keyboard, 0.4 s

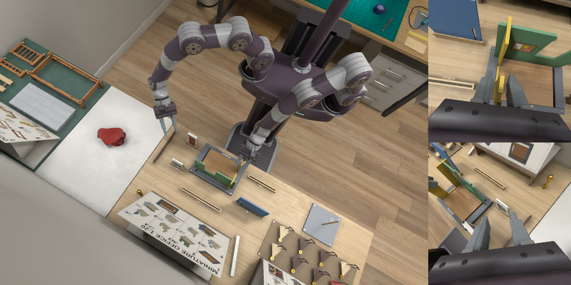R -99 1112 502, 24 71 -66, -94 -1 -35, 40. L 238 1211 367, -31 78 -55, -87 0 50, 30. Base. Camera 1329, 8 92 37, 100 -9 0

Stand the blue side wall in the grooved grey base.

L> r42 s1 z8
